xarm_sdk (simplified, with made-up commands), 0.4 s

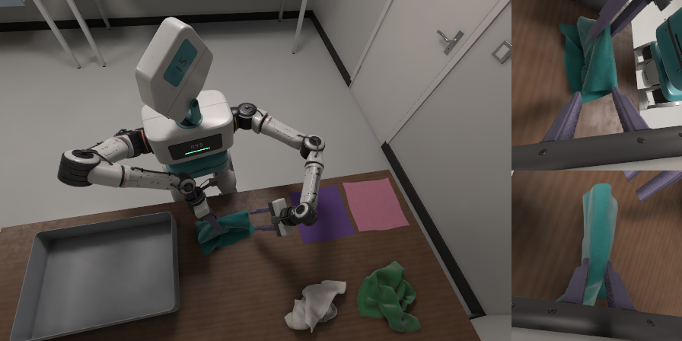R 405 -7 881, 39 27 -88, 91 0 40, 27. L 447 144 907, -39 -50 -78, -90 1 44, 55. Base. Camera 752 -38 1888, -46 23 -86, 35 93 6
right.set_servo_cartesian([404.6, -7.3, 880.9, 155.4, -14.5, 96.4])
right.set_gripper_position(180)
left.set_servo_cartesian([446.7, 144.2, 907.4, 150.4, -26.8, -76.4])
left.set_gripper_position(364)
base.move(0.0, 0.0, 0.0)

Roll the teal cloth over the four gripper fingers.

right.set_servo_cartesian([408.0, -6.4, 895.4, 160.3, -15.3, 95.2])
right.set_gripper_position(119)
left.set_servo_cartesian([456.5, 175.0, 900.7, 160.9, -34.3, -80.4])
left.set_gripper_position(313)
